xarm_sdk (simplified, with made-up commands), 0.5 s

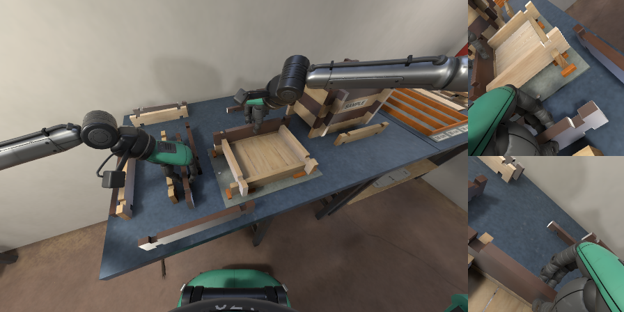R 552 -62 91, 2 -1 -100, 93 38 1, 15, tips 15 32 124, 23 62 125, 6 61 126, -10 41 58, -21 37 54. L 386 137 42, 0 1 -100, -34 94 1, 9, tips 15 -34 124, 23 -58 125, 6 -58 125, -10 -42 57, -21 -38 53. Base. Head 0 41. Camera 147 0 421, 65 0 -76, 0 -100 0
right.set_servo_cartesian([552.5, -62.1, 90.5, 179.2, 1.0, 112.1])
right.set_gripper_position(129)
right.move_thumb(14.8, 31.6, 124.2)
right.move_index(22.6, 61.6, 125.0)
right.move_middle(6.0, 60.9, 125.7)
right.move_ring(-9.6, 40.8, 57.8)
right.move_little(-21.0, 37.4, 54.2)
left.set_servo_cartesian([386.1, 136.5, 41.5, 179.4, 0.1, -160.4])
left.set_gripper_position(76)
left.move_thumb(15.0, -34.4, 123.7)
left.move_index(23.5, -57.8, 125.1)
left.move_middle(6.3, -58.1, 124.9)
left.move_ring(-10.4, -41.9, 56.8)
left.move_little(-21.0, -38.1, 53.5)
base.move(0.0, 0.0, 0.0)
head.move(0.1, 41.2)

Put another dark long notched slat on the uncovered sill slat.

right.set_servo_cartesian([551.8, -68.0, 131.1, 179.2, 1.0, 113.6])
right.set_gripper_position(244)
right.move_thumb(14.9, 25.2, 124.2)
right.move_index(23.6, 67.6, 125.0)
right.move_middle(6.0, 68.2, 125.8)
right.move_ring(-9.5, 40.4, 63.0)
right.move_little(-21.1, 37.4, 57.3)
left.set_servo_cartesian([385.9, 135.6, 71.7, 179.4, 0.1, -160.3])
left.set_gripper_position(0)
left.move_thumb(17.5, -55.1, 115.7)
left.move_index(21.5, -46.2, 120.2)
left.move_middle(5.3, -48.0, 120.5)
left.move_ring(-10.7, -42.1, 56.2)
left.move_little(-20.3, -38.0, 53.7)
base.move(0.0, 0.1, 0.0)
head.move(0.0, 41.2)
